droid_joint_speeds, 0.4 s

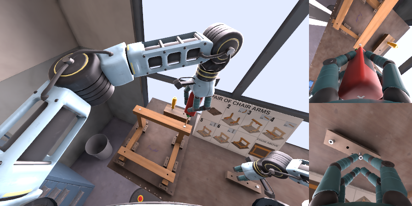R joints 42 101 -97 121 -117 40 119, 227 -435 51, 0 0 -100, -5 100 0, 8, tips 19 -11 132, 19 13 131, -19 7 130, -19 -8 131. L joints 104 -13 -84 67 -80 98 90, 401 -147 386, 1 1 -100, 99 16 1, 17, tips 19 16 130, 19 -17 130, -19 -18 130, -19 18 130. Torso joints 809. Base. Head 0 49. Camera 131 -3 707, 66 0 -75, 0 -100 0

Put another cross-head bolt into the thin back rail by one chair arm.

[0.03, 0.12, 0.08, 0.16, 0.06, 0.11, -0.05, 1.00, 0.000, 0.000, 0.000, 0.000, 0.000, 0.000, 0.000, 0.000, 0.000, 0.000, 0.000, 0.000, 0.03, 0.22, 0.05, 0.18, 0.04, 0.06, -0.02, 0.98, 0.000, 0.000, 0.000, 0.000, 0.000, 0.000, 0.000, 0.000, 0.000, 0.000, 0.000, 0.000, 0.000, 0.000, 0.000, 0.000, 0.00, 0.00]
